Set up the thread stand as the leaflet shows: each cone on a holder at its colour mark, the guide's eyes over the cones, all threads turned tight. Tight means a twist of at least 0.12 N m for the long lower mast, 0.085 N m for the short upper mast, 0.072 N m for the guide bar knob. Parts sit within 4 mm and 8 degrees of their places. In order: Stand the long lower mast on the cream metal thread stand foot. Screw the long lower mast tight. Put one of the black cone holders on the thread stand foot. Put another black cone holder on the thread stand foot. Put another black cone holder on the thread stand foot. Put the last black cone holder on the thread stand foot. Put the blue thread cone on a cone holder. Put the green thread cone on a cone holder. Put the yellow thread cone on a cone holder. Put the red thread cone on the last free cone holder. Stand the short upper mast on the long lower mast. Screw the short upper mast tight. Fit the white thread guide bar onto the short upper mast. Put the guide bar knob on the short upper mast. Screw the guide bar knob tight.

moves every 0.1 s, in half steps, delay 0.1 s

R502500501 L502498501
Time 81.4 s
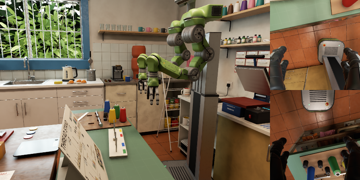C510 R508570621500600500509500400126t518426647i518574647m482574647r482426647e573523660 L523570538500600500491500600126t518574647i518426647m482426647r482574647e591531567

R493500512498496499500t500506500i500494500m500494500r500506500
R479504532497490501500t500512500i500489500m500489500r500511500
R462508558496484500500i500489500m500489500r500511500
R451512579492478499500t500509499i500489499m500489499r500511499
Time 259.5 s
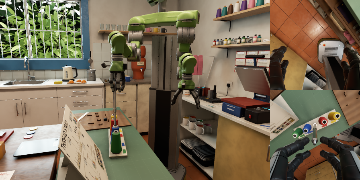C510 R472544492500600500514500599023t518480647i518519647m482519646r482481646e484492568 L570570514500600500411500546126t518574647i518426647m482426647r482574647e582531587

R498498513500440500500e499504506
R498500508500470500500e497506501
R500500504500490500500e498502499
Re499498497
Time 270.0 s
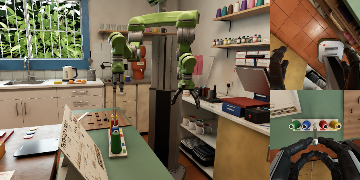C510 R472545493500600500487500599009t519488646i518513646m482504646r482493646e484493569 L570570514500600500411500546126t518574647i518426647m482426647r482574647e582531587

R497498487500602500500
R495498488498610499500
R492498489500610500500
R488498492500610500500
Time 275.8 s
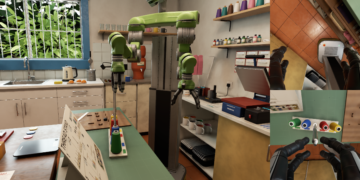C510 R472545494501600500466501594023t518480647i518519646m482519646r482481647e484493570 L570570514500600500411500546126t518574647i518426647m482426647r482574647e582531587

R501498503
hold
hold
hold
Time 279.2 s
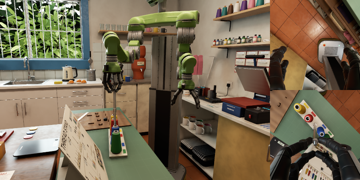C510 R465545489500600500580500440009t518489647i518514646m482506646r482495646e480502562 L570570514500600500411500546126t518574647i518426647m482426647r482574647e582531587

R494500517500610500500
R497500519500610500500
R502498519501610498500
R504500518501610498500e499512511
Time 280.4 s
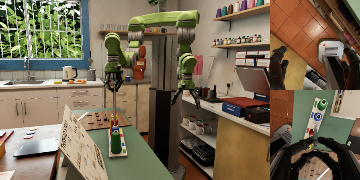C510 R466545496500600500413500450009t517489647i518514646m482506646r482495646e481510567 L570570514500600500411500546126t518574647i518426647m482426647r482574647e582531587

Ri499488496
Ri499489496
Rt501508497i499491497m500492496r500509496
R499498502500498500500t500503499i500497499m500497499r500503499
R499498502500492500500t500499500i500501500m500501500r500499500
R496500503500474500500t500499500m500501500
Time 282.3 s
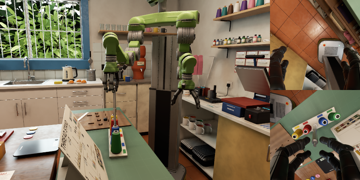C510 R464545493500600500476500403018t519483647i518517647m482517647r482483647e480506566 L570570514500600500411500546126t518574647i518426647m482426647r482574647e582531587

Rt500506500i500494500m500494500r500506500
Rt500501500i500499500r500506500
Ri500499499m500494500r500506500
Rm500494500r500506500
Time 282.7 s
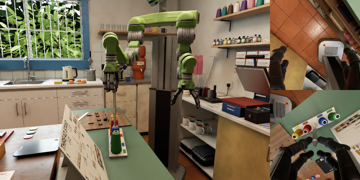C510 R464545493500600500475500403011t519487648i518514648m482511647r482490647e480506566 L570570514500600500411500546126t518574647i518426647m482426647r482574647e582531587

Rt500503499i500497499m500497500r500502500
Rt500516493i500479491m500482490r500518490
Rt500528485i500463478m500467477r500534476
Rt500535477i500453465m500458464r500543463
hold
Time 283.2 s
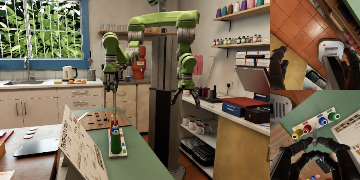C510 R464546493500600500475500403007t519489646i518512646m482505645r482496645e480506566 L570570514500600500411500546126t518574647i518426647m482426647r482574647e582531587

Ri500454465m500459466
R498498504t500529483i500459473m500465474r500536473
Rt500523488i500467481m500472482r500529481
Rt500516492i500475488m500480489r500521488
hold
R498498504500502500500m500480489
R500498504500510500500
R499498506500518500500
R500498509500532500500
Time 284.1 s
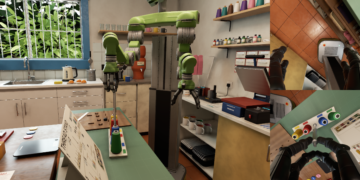C510 R463545494500600500473500404008t519489647i518512647m482506645r482495646e480506566 L570570514500600500411500546126t518574647i518426647m482426647r482574647e582531587

R502498510500544500500
R502498510500548500500t500521489i500471484m500475485r500525484
R503498511500550500500t500524487i500466480m500471481r500530480
R503498511500550500500t500527485i500462476m500467477r500533476
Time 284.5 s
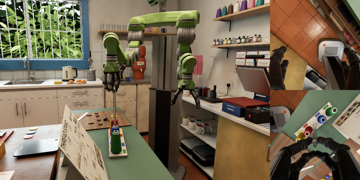C510 R464545495500600500447500415007t518489646i518512647m482505645r482495646e480508566 L570570514500600500411500546126t518574647i518426647m482426647r482574647e582531587

R503498511501550498500t501530482i500459472m500464473r500537472
R503498511501550498500t501533479i500456467m500460468r500540467
R504498509500548500500t502534478i500454465m500459466r500541465
R501498507500530500500
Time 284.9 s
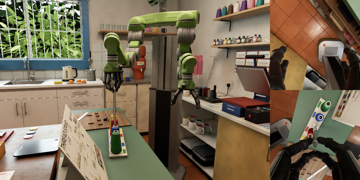C510 R465546496501600500421501439006t517489646i518512646m482505645r482496645e480509567 L570570514500600500411500546126t518574647i518426647m482426647r482574647e582531587

R498498508500512500500t501533478
hold
hold
Rt500525485i500463476m500467477r500533476
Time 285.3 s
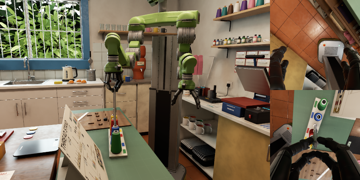C510 R466546496500600500413500450005t518490646i518512646m482505645r482496645e481510567 L570571514500600500411500546126t518574647i518426647m482426647r482574647e582531587

Rt500509496i500486494m500487494r500513494
R496496507t500499500i500500501m500500501r500500501
Rt500499500i500501500m500501500r500499500
R496498507t500499499i500501499m500501499r500499499
Rt500499499i500502499m500501499r500499499
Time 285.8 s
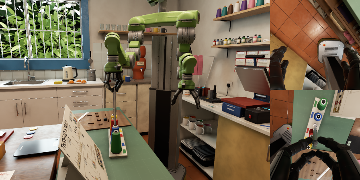C510 R466545496500600500413500451011t518487647i518514647m482507646r482493646e481510567 L570570514500600500411500546126t518574647i518426647m482426647r482574647e582531587

Rt500496499i500505499m500507499r500494499
Rt500489500i500511500m500514501r500486501
Rt500488500m500515501r500485501
Rt500493500i500506500r500488501
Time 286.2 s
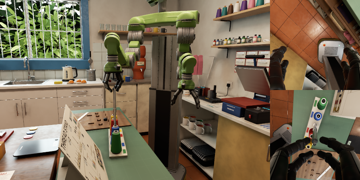C510 R465545496500600500413500451025t518480646i518521646m482515646r482486646e481510567 L570570514500600500411500546126t518574647i518426647m482426647r482574647e582531587

hold
Rr500497500
hold
hold
hold
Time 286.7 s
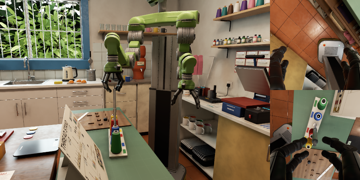C510 R465545496500600500413500450033t518475646i518524646m482523646r482476647e481510567 L570570514500600500411500546126t518574647i518426647m482426647r482574647e582531587

hold
R501494503
R501478503
R500464504
R498452504
R500450504
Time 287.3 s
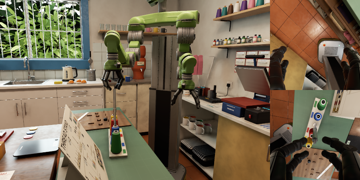C510 R465542496500600500413500450033t518475646i518524646m482524646r482476647e481507567 L570570514500600500411500546126t518574647i518426647m482426647r482574647e582531587

R500464504
hold
hold
hold
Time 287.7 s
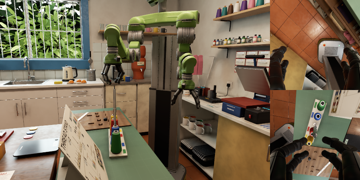C510 R465535497500600500413500450033t518475646i518524646m482524646r482476647e481500567 L570570514500600500411500546126t518574647i518426647m482426647r482574647e582531587

Rt500500501m500501500r500499500
Rt500493503i500507502m500508502r500492502
Rt500477505i500523504m500524504r500476504
Rt500461502i500539502m500540502r500461502
Rt500461498i500542498m500542498r500458498
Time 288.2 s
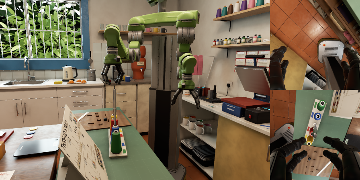C510 R465535496500600500413500450047t518468649i518531649m482531648r482469649e480500567 L570570514500600500411500546126t518574647i518426647m482426647r482574647e582531587

Ri500530496m500530496r500470496
Rt500485496
hold
hold
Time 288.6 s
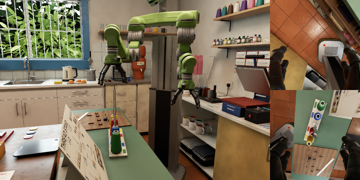C510 R465535496500600500413500450126t518429647i518572647m482572647r482428647e480500567 L570570514500600500411500546126t518574647i518426647m482426647r482574647e582531587

Rt501500500
R499500506500498500500t500506501i500497500m500497500r500502500
R486510518500488500500t500514501i500492500m500492500r500508500
R469524534500476500500i500488500m500488500r500511500e488516528
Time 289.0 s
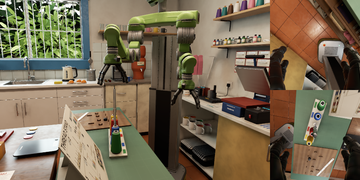C510 R465535497500600500413500450126t519427647i518573647m482573647r482427647e480500567 L570570514500600500411500546126t518574647i518426647m482426647r482574647e582531587

R450540553500460500500t500509500i500489500m500489500r500511500e483524547
R436554568498446499500t500505499i500489499m500489499r500510499e479528559
R427562577500438500500t500505500i500489500m500489500r500510500e478534565
R424562578500436500500t500505500i500489500m500489500r500511500e480536562
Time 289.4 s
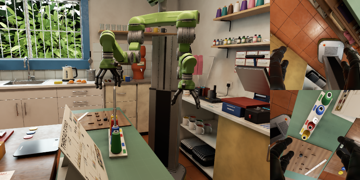C510 R456543506501600500430500428102t518440647i518559647m482559647r482440647e477505577 L570570514500600500411500546126t518574647i518426647m482426647r482574647e582531587

R427564577500436500500t500506500i500488499m500488500r500512500e480536557
R428564575500436500500t500507500i500488496m500488496r500511498
R430566576502436501500t500508499i500488490m500488491r500511493
R430564575501436503500t500508499i500487485m500487485r500512487
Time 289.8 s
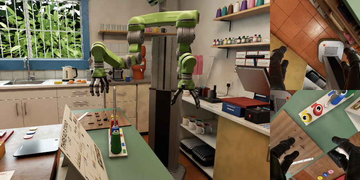C510 R440557522501600499471500404081t518448647i518545646m482545646r482454647e473513590 L570570514500600500411500546126t518574647i518426647m482426647r482574647e582531587

R432564575499436502500t500508497i500489488m500489488r500512486
R434564576500436500500t500509493i500489493m500490492r500511490
R436566577502436501500t500509490i500495498m500492497r500510495
R436566577501436503500t500512487i500496499m500497499r500503498
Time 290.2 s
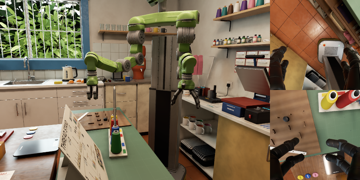C510 R425571538501600499518499402055t518458644i518530631m482530632r482469632e470519600 L570570514500600500411500546126t518574647i518426647m482426647r482574647e582531587

R437564575499436502500t500511490i500497499m500496499r500505499
R438562576499436502500t500509494i500497500m500498500r500503500
R440562577499436502500t500506498
R439564579499436502500t500496503i500496499m500496499r500504499
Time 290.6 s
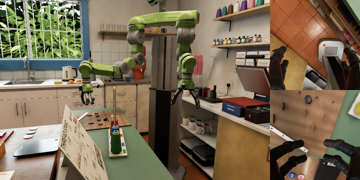C510 R412585554501600500560499420037t518472631i518525630m482525630r482475630e468523607 L570570514500600500411500546126t518574647i518426647m482426647r482574647e582531587

R441564580501434503500t500506498i500485494m500485494r500514494
R442562578501436503500t500503500i500500499m500499500r500499500
R446560576499440502500i500503501m500503501r500497501
R451554569499444502500
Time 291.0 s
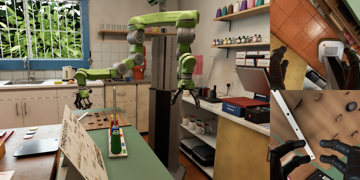C510 R399599570501600500590499457024t518476630i518516627m482516628r482484627e463525612 L570570514500600500411500546126t518574647i518426647m482426647r482574647e582531587

R463540555501458503500
R477524536501472503500
R489510517
R497500505499496502500
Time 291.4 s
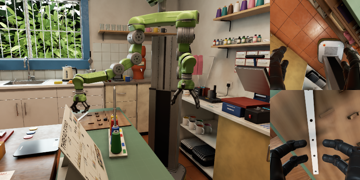C510 R391608582501600500599499487031t518476631i518523630m482523630r482477630e458526614 L570570514500600500411500546126t518574647i518426647m482426647r482574647e582531587

hold
hold
hold
hold
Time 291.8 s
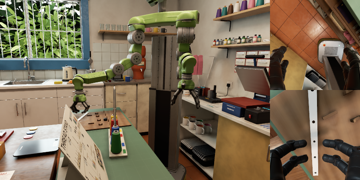C510 R390608583501600499599499489031t518476631i518523630m482523630r482477630e457526615 L570570514500600500411500546126t518574647i518426647m482426647r482574647e582531587

R503498499
hold
hold
hold
R502520501
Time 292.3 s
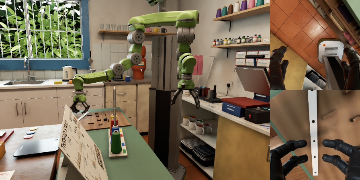C510 R390608582501600499599499489031t518476631i518523630m482523630r482477630e457526615 L570570514500600500411500546126t518574647i518426647m482426647r482574647e582531587

R500544500502498501500
R500552500
R501544498
R502532501
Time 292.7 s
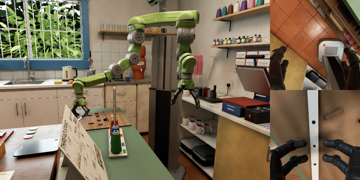C510 R390617582501600501599499490031t518476631i518523630m482523630r482477630e455527613 L570570514500600500411500546126t518574647i518426647m482426647r482574647e582531587

R504520502
R502508501
Rt500499500
hold
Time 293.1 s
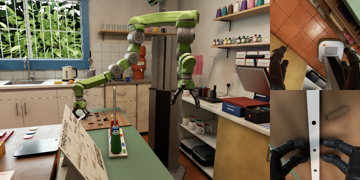C510 R390621582500600500599500490031t518477630i518523630m482524630r482477630e454528613 L570570514500600500411500546126t518574647i518426647m482426647r482574647e582531587

hold
Rt500503501i500498501m500498501r500502501
R504502502t500505501i500496501m500496501r500504501
hold
Rt500504500i500495500m500495500r500505500
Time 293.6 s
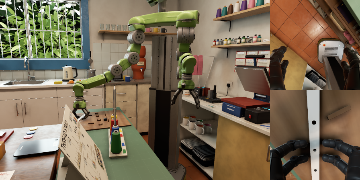C510 R390621582500600500599500490027t518479631i518522631m482522630r482478630e454528613 L570570514500600500411500546126t518574647i518426647m482426647r482574647e582531587

Ri500495500m500495500r500505500
Rt500502500i500495500m500495500r500505500
Rt500502500i500495500m500495500r500505500
Rt500503500i500500501m500500501r500499500
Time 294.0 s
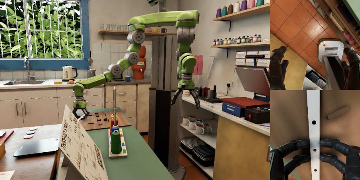C510 R390621582500600500599500490018t518482631i518517630m482517630r482483630e454528613 L570570514500600500411500546126t518574647i518426647m482426647r482574647e582531587

Rt500499499i500499499m500499499r500502499
Rt500501498i500496497m500495497r500505497
Rt500503498i500492496m500492496r500509496
Rt500504498
R504500502
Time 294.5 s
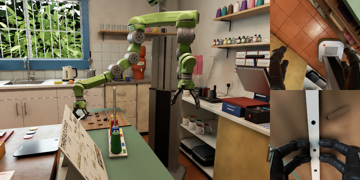C510 R390621582500600500599500490016t518483630i518515629m482515630r482484630e454528613 L570570514500600500411500546126t518574647i518426647m482426647r482574647e582531587

R504492502
R504482502
R501472503
R502466501
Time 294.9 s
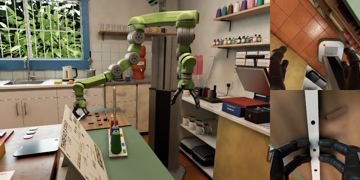C510 R390619582500600500599500490015t518483629i518514630m482515630r482484630e455528613 L570570514500600500411500546126t518574647i518426647m482426647r482574647e582531587

R502460501
R500458500
R502474501
R502490501
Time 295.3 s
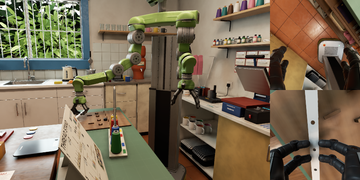C510 R390611582500600500599500490015t518483630i518514630m482515630r482484630e457527614 L570570514500600500411500546126t518574647i518426647m482426647r482574647e582531587

hold
hold
R513476488r500508496
R527454473500496500500
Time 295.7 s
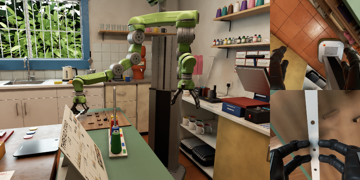C510 R390610582501600500599499490015t518483630i518514630m482515630r482484630e457527614 L570570514500600500411500546126t518574647i518426647m482426647r482574647e582531587

R549438453501494503500e537488494
R566430437501492503500
R573426427501490503500
R572426425499490502500
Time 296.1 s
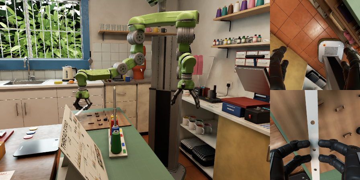C510 R400597571498600500600502495015t518483630i518514630m482515630r482484630e464525613 L570570514500600500411500546126t518574647i518426647m482426647r482574647e582531587

R572426425499490502500
R572426425499490502500
R572426425499492502500
R574426426499492502500
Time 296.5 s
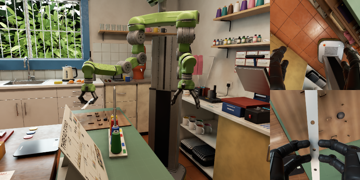C510 R415582555495600500600505502015t518483630i518514630m482515630r482484630e472522610 L570570514500600500411500546126t518574647i518426647m482426647r482574647e582531587

R574426426499490502500
R574426426501490503500
R572426425501490503500
R571426426499490502500i500495498r500509495e513456457
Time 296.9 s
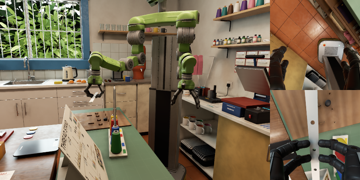C510 R430566539492600500599508508015t518483630i518514630m482515630r482484630e476517604 L570570514500600500411500546126t518574647i518426647m482426647r482574647e582531587

R570426428499492502500
R570426428499492502500
R570426428499490502500
R570426428499490502500
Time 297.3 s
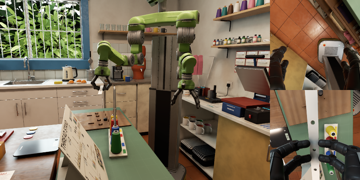C510 R445551523490600499598510514015t518483630i518514630m482515630r482484630e479508595 L570570514500600500411500546126t518574647i518426647m482426647r482574647e582531587

R570426428498490504500
R572426429498490504500
R572424429496490503500
R570432430496492503500
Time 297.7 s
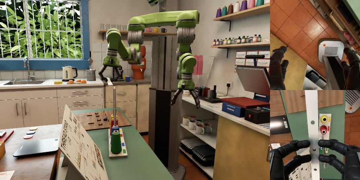C510 R460536507488599498597513522015t518483630i518514630m482515630r482484630e483497583 L570570514500600500411500546126t518574647i518426647m482426647r482574647e582531587

R566462433496492503500
R559498442499492502500
R536528465
R513540488
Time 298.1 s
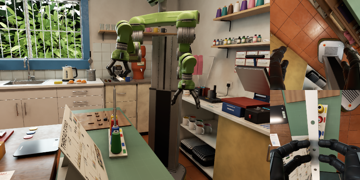C510 R473530493486599497595514527015t518483630i518514630m482515630r482484630e488489571 L570570514500600500411500546126t518574647i518426647m482426647r482574647e582531587

R498530504r500509494
hold
hold
R500500504497498501500
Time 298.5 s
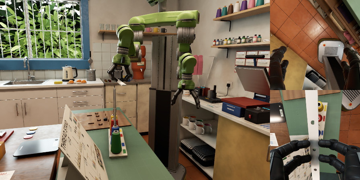C510 R473535493486599496595514527015t518483630i518514630m482515630r482484630e489492570 L570570514500600500411500546126t518574647i518426647m482426647r482574647e582531587

Rt500503499
R499500502500500500500
R499498502
hold
